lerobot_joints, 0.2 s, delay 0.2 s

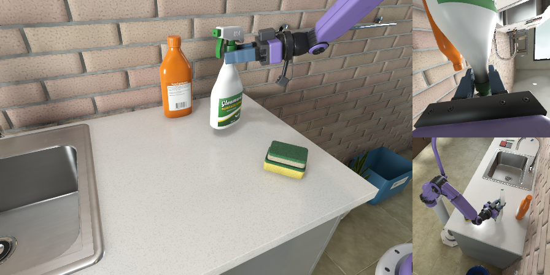R joints 53 -42 34 102 94 72 -135, 560 10 1131, 44 88 -18, -90 44 0, 32. Camera 25 329 1305, 74 -36 -57, -43 -90 2
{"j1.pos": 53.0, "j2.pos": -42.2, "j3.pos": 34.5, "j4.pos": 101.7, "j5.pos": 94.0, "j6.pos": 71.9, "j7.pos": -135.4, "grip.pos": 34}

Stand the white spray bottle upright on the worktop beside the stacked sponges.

{"j1.pos": 53.3, "j2.pos": -34.0, "j3.pos": 37.6, "j4.pos": 100.8, "j5.pos": 88.9, "j6.pos": 77.8, "j7.pos": -137.4, "grip.pos": 0}
